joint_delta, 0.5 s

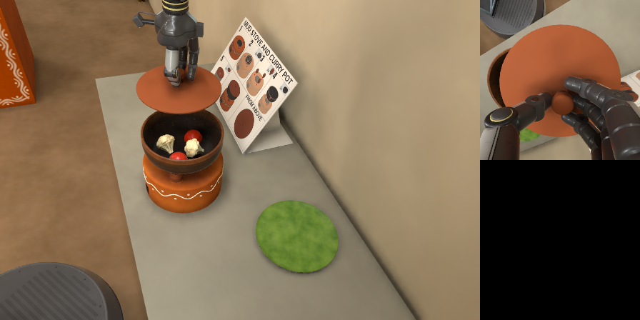R joints 16 34 -2 118 3 28 -46, 608 -171 332, 1 0 -100, 90 44 1, 26, tips 0 -23 175, 30 15 176, 0 27 179, -30 13 176. Torso joints 748. Base. Camera -23 -756 923, 60 34 -73, 58 -81 9

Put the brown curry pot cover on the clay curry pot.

R584515509542491444431485t500510496i500500500m500484495r500500500 B500500500
